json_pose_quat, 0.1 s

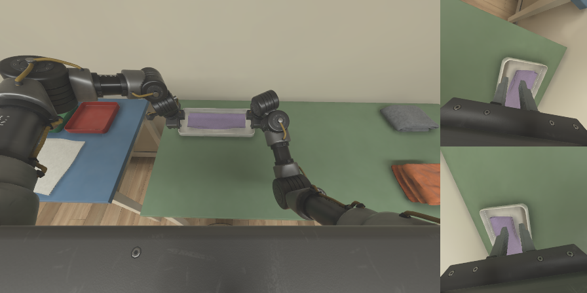R 630 -155 122, 39 1 -92, -92 0 -39, 23. L 629 195 125, 40 1 -92, 92 1 40, 24. Base. Head 0 57. Camera 119 0 701, 54 0 -84, 0 -100 0
{"right": {"position": [0.630, -0.155, 0.122], "rotation": [0.143, -0.694, 0.691, -0.140], "gripper": 0.023}, "left": {"position": [0.629, 0.195, 0.125], "rotation": [0.143, 0.687, 0.697, 0.146], "gripper": 0.024}, "base": [0.000, 0.000, 0.000], "head": [0.000, 1.000]}

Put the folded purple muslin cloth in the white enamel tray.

{"right": {"position": [0.604, -0.185, 0.139], "rotation": [0.158, -0.691, 0.688, -0.155]}, "left": {"position": [0.601, 0.216, 0.140], "rotation": [0.156, 0.688, 0.691, 0.157]}, "head": [-0.003, 0.999]}
